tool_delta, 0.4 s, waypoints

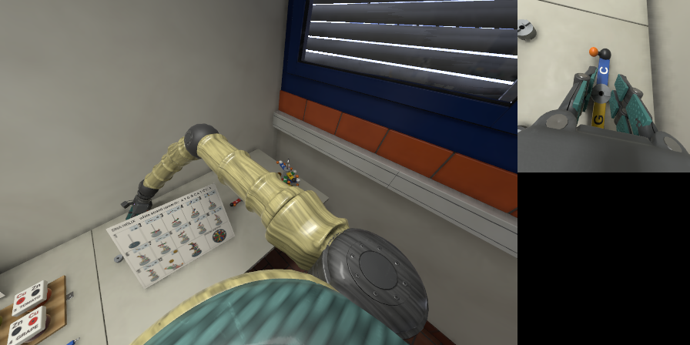R -662 803 492, -55 76 -33, -51 0 86, 33. Base. Head -42 43. Camera 841, 0 68 73, 100 0 0

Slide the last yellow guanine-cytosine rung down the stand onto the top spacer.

R527501434507500491467 B500500500
